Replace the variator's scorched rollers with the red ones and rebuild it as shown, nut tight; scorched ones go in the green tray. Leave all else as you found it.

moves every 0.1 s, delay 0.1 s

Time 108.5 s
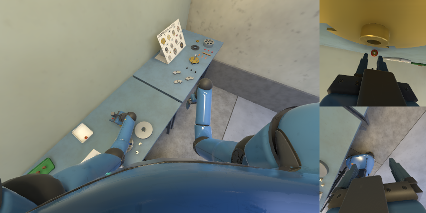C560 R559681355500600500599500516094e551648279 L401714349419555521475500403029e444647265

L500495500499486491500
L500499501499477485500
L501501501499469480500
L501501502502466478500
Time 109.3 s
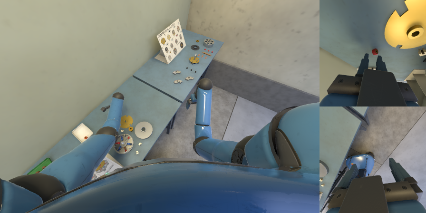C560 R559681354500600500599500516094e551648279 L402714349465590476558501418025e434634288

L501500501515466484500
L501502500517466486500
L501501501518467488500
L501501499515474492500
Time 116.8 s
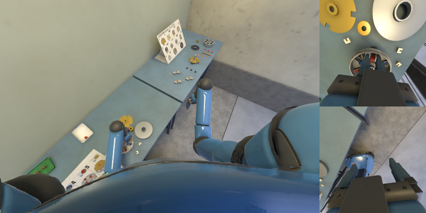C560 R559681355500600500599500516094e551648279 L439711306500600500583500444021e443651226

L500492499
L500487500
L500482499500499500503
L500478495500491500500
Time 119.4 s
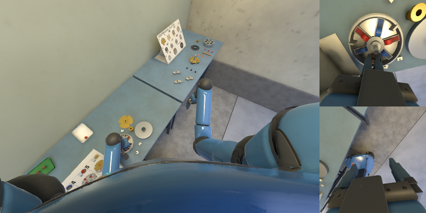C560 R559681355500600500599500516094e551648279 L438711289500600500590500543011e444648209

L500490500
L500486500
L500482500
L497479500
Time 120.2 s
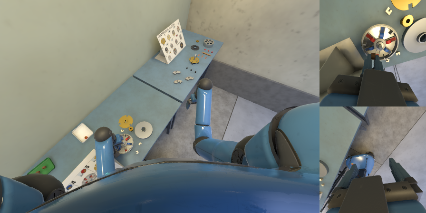C560 R559681355500600500599500516094e551648279 L428694291501600498593500536011e447649214

L444470504502512505500
L442472501504512509500
L441475498503512511500
L440477496500512512500
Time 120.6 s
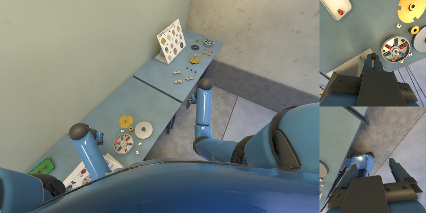C560 R559681355500600500599500516094e552648279 L401680292492600504598508517011e447651228

L439480494497512512500
L438483492494511511500
L438486489491510509500
L438489487489510507500
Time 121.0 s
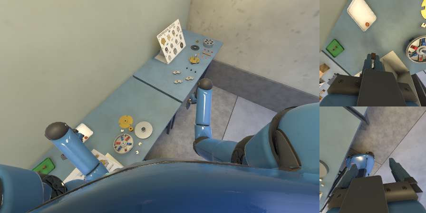C560 R559681355500600500599500516094e551648279 L378673289479598500598521501011e441652236

L438492484487511504500
L438495481486511501500
L439498478486511497500
L440501476485511494500
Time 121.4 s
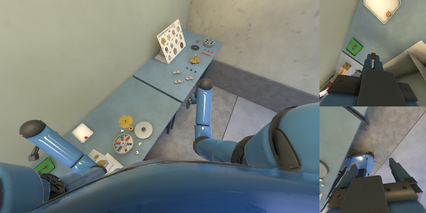C560 R559681355500600500599500516094e551648279 L351670282475596486596522481011e427650247

L441504475486512489500
L441507473487512486500
L443510471490512492500
L445514469494513499500
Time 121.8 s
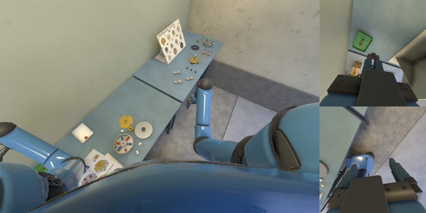C560 R559681354500600500599500516094e552648279 L325673270487595470592501462011e404641254

L448518468496513503500
L451521467497513503500
L454527466497513503500
L458533466497513504500
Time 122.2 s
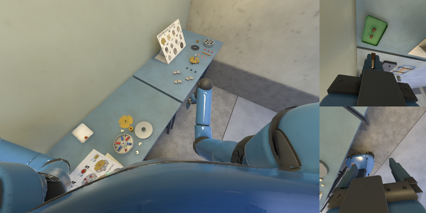C560 R559681355500600500599500516094e551648279 L300683255478592467582499443011e389633251

L466541469497514504500
L476546474497514503500
L492546484498511503500
L507541495499509502500
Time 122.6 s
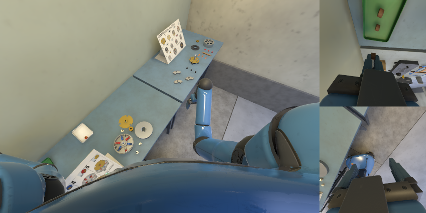C560 R560681355500600500599500516094e552648279 L290702244469590469570500429011e385630247

L514532502499507502500
L513522506
L508519504500501500500
L502518501
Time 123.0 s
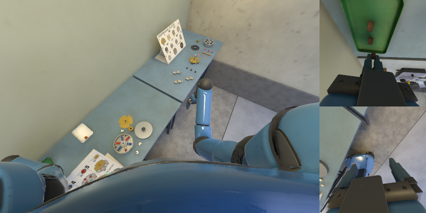C560 R559681355500600500599500516094e551648279 L295714245466589470566500425011e387633247

L500514500
L500509500
L500504500
L500501500500500500510
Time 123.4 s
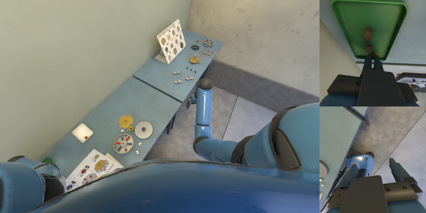C560 R560681355500600500599500516094e552648279 L295718245466589470566500425011e386631248

L501501500
hold
L500500500
hold
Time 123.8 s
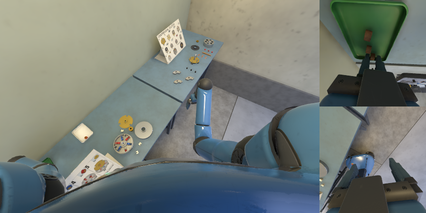C560 R559681355500600500599500516094e551648279 L295718245466589470566500425021e385630248

hold
hold
L501497500
L501494500
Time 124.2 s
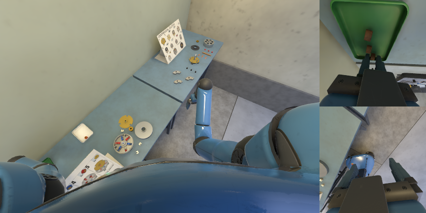C560 R559681355500600500599500516094e552648279 L295718245466589470566500425021e385630248

L500490500
L500486502501501500506
L505487510502505498500
L512490520503509495500
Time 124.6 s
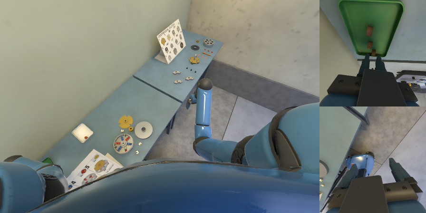C560 R559681355500600500599500516094e552648279 L296713247466590473563500422021e390634247

L521492534506514492500
L528494545507519489500
L533495550507522486500
L536496550506523485500
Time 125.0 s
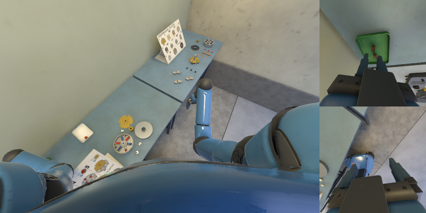C560 R559681355500600500599500516094e551648279 L307710265476596489540500408027e397638249

L538498548505523485500
L540499547504523484500
L542500546503523483500
L544500544502523483500
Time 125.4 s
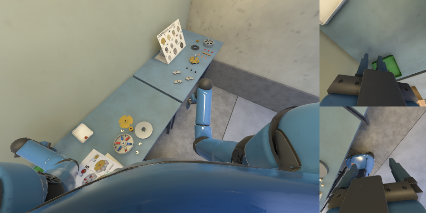C560 R559681355500600500599500516094e552648279 L325709286497600499506500400027e399638255

L546501542500523483500
L547502540498523484500
L548504538497522484500
L547505534496521485500
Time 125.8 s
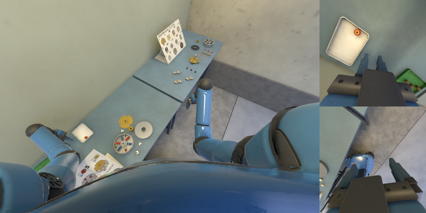C560 R559681355500600500599500516094e551648279 L343710301518598495475500403027e399636261

L537506526496517489500
L526506517497511492500
L513504508499505496500
L504501502500502499500
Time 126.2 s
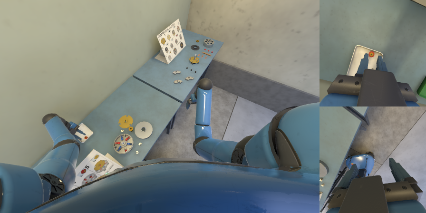C560 R559681354500600500599500516094e551648279 L358713311530594484454500411027e398631272

hold
hold
hold
hold
hold
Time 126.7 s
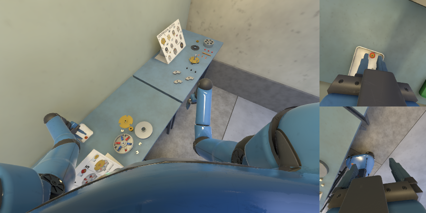C560 R559681355500600500599500516094e552648279 L358713312530594484454500411027e398631272

hold
L500501500500500500497
hold
L500501500
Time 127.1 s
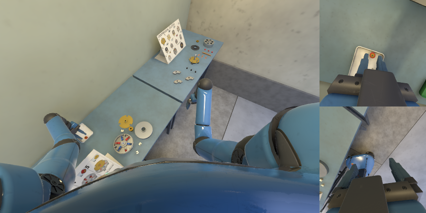C560 R559681355500600500599500516094e551648279 L358713312530594484454500411027e398631273

L500502500
L500507500
L500513500
L499514500
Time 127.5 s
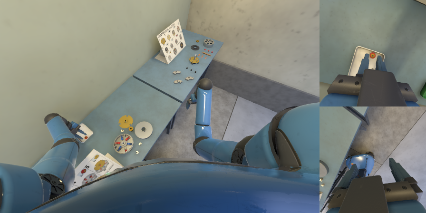C560 R559681355500600500599500516094e551648279 L358715312530594484454500411024e397630273

L499511500
L500507500
L500504500
hold
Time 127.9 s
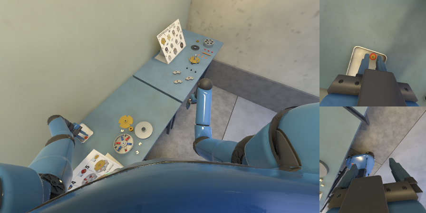C560 R559681355500600500599500516094e552648279 L358720312530594484454500411024e393626276

hold
L500500500500500500485
hold
hold
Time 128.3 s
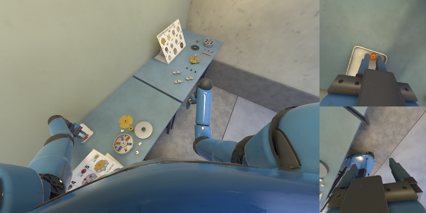C560 R559681355500600500599500516094e551648279 L358720312530594484454500411024e393625277

hold
hold
hold
hold
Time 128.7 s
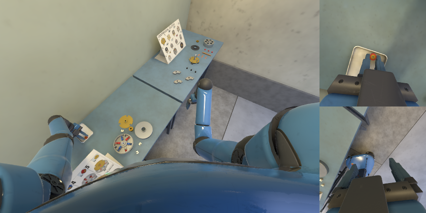C560 R559681355500600500599500516094e551648279 L358720312530594484454500411018e393625277

hold
L500496500
L500492500
L500487499
L502483501
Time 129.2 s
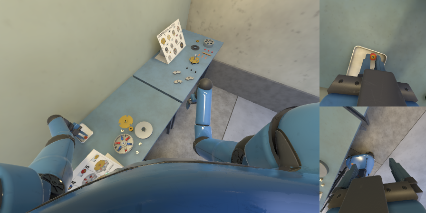C560 R559681355500600500599500516094e552648279 L358719312530594484454500411018e395627275

L510488515501500502500
L519496531502500504500
L525500543503500506500
L528501551505500509500
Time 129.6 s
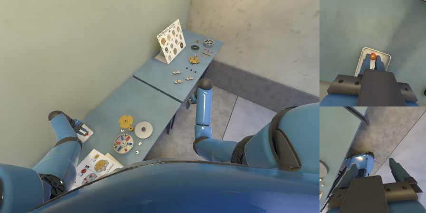C560 R559681355500600500599500516094e552648279 L362714319527595486454500411018e400631276

L531502554507500513500
L532502552509500516500
L531503546511501520500
L530503539513501524500
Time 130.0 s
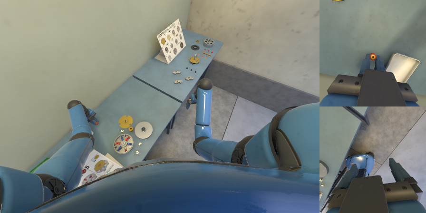C560 R559681354500600500599500516094e552648279 L376715344505600497454499411018e417636279

L528503527515501526500
L525502516515501527500
L522499506515501527500
L521496500515501527500
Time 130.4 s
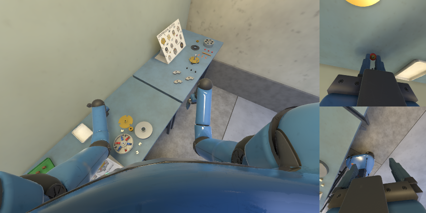C560 R559681355500600500599500516094e551648279 L387716354471595515452500412018e430643271

L520497493515501527500
L520500489515501526500
L518505488513501523500
L515509489510501519500
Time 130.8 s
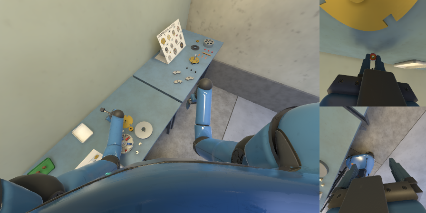C560 R559681355500600500599500516094e551648279 L396715352438570535451500413018e440649256

L509508493506501511500
L503506497
hold
L499501500500500500511
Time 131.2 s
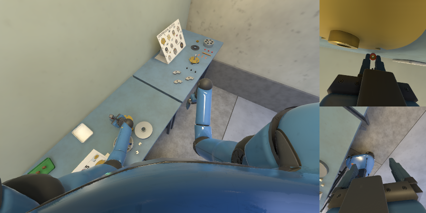C560 R559681355500600500599500516094e551648279 L401718349427554542450500413018e442650253

hold
L500500499
hold
hold
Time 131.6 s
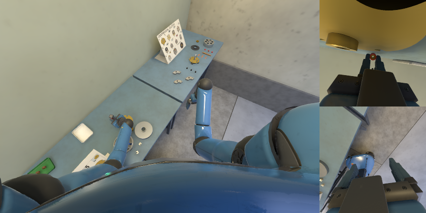C560 R559681355500600500599500516094e551648279 L401719349427554542450500413019e443650253

hold
hold
hold
L500497500
L500493500
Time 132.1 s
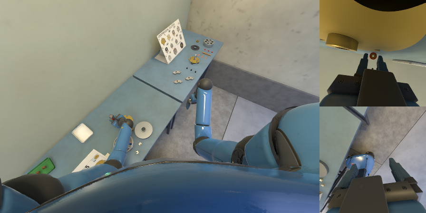C560 R559681355500600500599500516094e551648279 L401719349427554542450500413029e443650253

L500489500
L500486500499499499496
L500490500498493496500
L500497499497486492500
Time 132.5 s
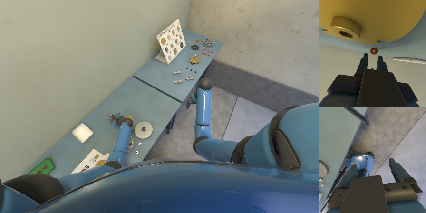C560 R559681355500600500599500516094e551648279 L401714349427556540452500412029e443650253

L500500500495477486500
L500500499494469481500
L500500499496466478500
L501501499499465477500
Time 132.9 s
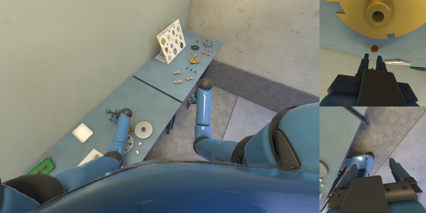C560 R559681355500600500599500516094e551648279 L401713349431571514481501402025e442647265

L501500498502465477500
L500500498505465478500
L500500498508465479500
L500500498510465480500
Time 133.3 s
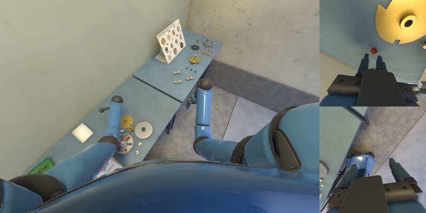C560 R559681354500600500599500516094e551648279 L401714348460590486534501406025e436640279

L500500499513466482500
L500501499514468485500
L500501498512474489500
L500501499509482493500
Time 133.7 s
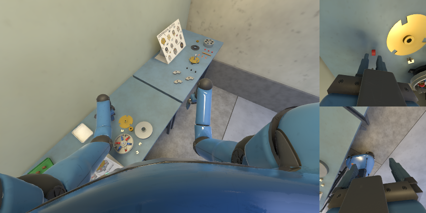C560 R559681354500600500599500516094e552648279 L401714347495600494580500440025e429641276

L501500500506490496500
L501500500502497499500
L500500500
hold
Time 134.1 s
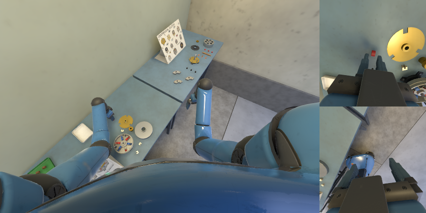C560 R559681355500600500599500516094e551648279 L401715348500600500587500450025e428642273

hold
hold
L500505499
L501511499
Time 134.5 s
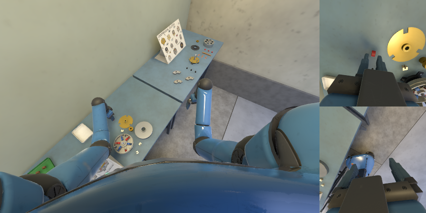C560 R559681355500600500599500516094e551648279 L401715347500600500587500450025e428642273

L501511500
L500507500
L500504500
L500503500
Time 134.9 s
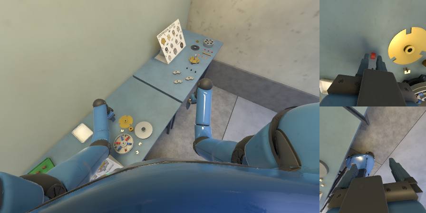C560 R559681355500600500599500516094e551648279 L402719347500600500587500450025e428642274

hold
hold
L500499500500500500475
hold
hold
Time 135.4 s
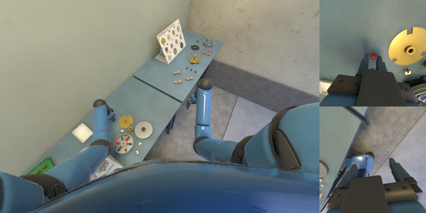C560 R559681355500600500599500516094e551648279 L402720347500600500587500450025e428642274

hold
hold
hold
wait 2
L500496500
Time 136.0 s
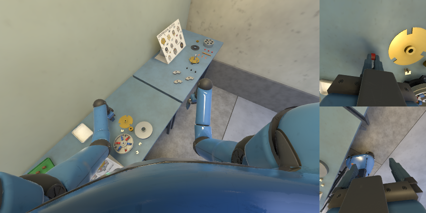C560 R559681355500600500599500516094e551648279 L402720347500600500587500450011e428642274

L502490499500499500500
L512485495500496500500
L524482489500492500500
L536479481500486500500
